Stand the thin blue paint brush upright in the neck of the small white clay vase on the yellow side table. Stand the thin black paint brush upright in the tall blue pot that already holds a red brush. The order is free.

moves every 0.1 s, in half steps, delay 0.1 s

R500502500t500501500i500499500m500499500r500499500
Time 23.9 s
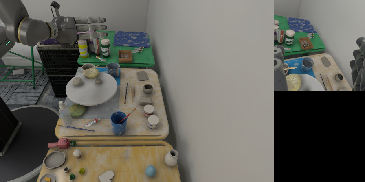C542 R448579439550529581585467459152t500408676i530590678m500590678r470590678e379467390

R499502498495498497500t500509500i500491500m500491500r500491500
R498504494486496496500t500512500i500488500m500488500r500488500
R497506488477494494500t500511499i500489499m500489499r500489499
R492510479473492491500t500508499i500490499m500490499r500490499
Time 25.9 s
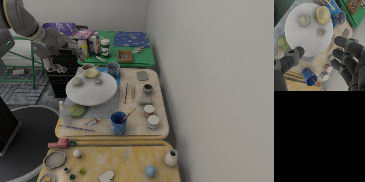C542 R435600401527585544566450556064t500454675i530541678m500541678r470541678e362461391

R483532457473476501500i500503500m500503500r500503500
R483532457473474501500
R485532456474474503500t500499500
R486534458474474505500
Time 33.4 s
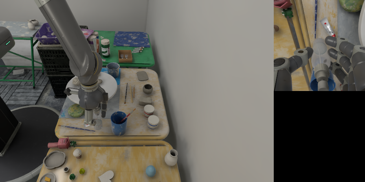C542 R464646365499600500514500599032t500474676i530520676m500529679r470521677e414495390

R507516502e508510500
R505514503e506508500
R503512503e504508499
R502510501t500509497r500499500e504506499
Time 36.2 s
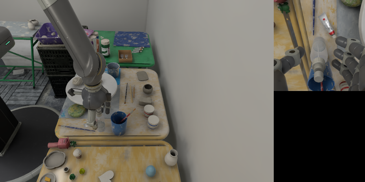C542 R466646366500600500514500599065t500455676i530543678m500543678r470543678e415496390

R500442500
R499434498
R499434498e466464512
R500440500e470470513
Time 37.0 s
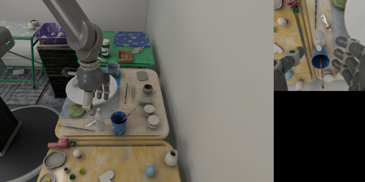C542 R466623366500600500514500599065t500455676i530543678m500543678r470543678e403483394

hold
R483498499502500499500t500508500i500492501m500491500r500492501
R464494498504498499500t500512500i500489501m500488500r500488501
R449492496506500498500t500512500i500488500m500488500r500488500
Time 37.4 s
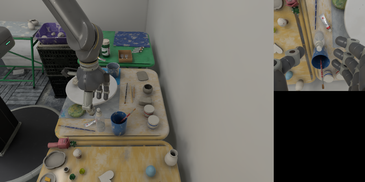C542 R465623366500600500514500599062t500456676i530542678m500542678r470541678e402482393

R441494496t500512500i500488500m500487500r500487500
R430498497504500501500t500512500i500487500m500487500r500487500
R424504497504498501500t500512500i500488500m500488500r500488500
R426514496504500501500t500507500i500494500m500494500r500494500
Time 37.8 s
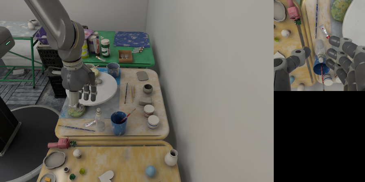C542 R452621366501600504514496599032t500470676i530526678m500526679r470525679e394476390

R429524498504500501500t500505500i500495500m500496500r500496500e479488485
R434536496504500501500t500502499i500498499m500498499r500498499e493496481
R443548496504500499500t500505499i500497499m500496499r500496499e505506474
R458556498504500499500t500502500i500499500m500498500r500499500
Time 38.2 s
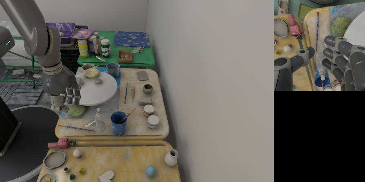C542 R436626365501600507514493599017t500478676i530519678m500519678r470518678e390474386

R471556500t500504499i500498500m500497500r500498500
R482552501t500499500i500501500m500501500r500501500
R490544501t500500501i500500501
R496536499502500499500t500499501i500501500
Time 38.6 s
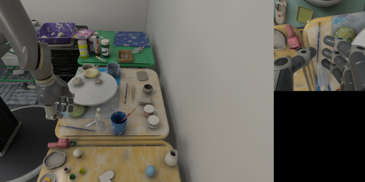C542 R429637365501600509514491599012t500481675i530517678m500516678r470516678e395478379

R499530498
R499518498
hold
hold
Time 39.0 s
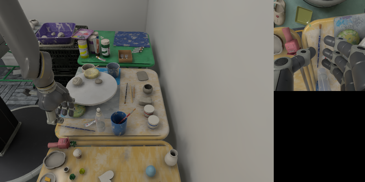C542 R429644364501600509514490599014t500480676i530518678m500517678r470517678e398482375

R500502500
R500506500
R501520502
R501536504
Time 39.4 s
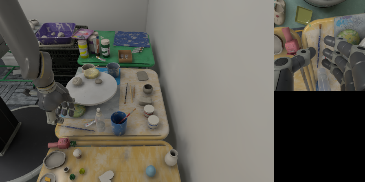C542 R429644364501600509514491599014t500480676i530518678m500517678r470517678e399482374

R501544504498500501500
R499544504
R499538504
R501534502
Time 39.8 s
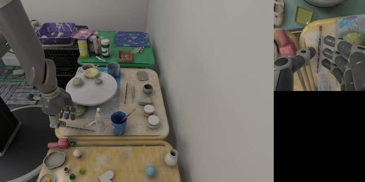C542 R429652365501600509514491599014t500480676i530518678m500517678r470517678e404489371

R501528502
R501526502
R498522501
R498520501
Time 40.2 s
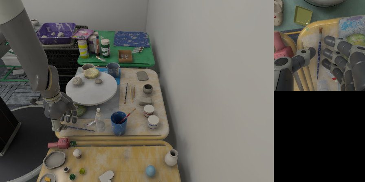C542 R429658366501600509514491599014t500480676i530518678m500517678r470517678e408494368

R501516502
R501514502
hold
R500504500
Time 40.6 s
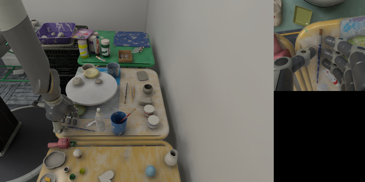C542 R429662366501600509514491599014t500480676i530518678m500517678r470517678e409497366

hold
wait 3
R500504500
R500506500
R500506500
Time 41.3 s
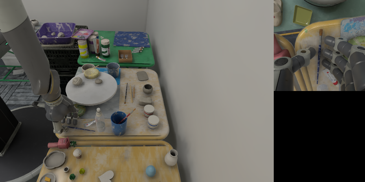C542 R429662366501600509514491599014t500480676i530518678m500517678r470517678e409497366

R500506500
R500506500
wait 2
R500502500
R500500500
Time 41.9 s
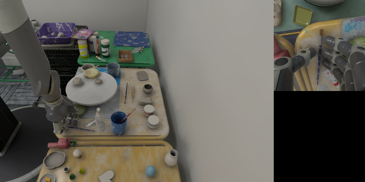C542 R429663366501600508514492599014t500480676i530518678m500517678r470517678e410497365

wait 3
Rt500505500i500496500m500495500r500496500
hold
Rt500505500i500496500r500496500
Rt500505500i500495500m500495500r500495500
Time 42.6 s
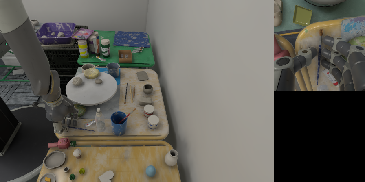C542 R429663366501600509514491599007t500484676i530515678m500514678r470514678e410497365

Rt500505500m500495500
Rt500505500i500495500m500495500r500495500
Rt500504500i500495500m500496500r500496500
Rt500503499i500499500m500498500r500499500
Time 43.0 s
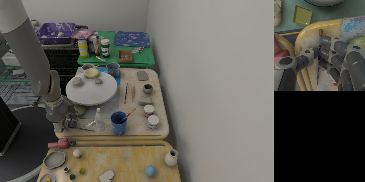C542 R429663366501600509514491599000t500488676i530510678m500509678r470509678e410497365

Rm500498499
Rt500504498i500499499m500496498r500499499
Rm500496499
Ri500499500
Rt500504499r500499500
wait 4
Rt500505498i500498499m500495498r500499500
hold
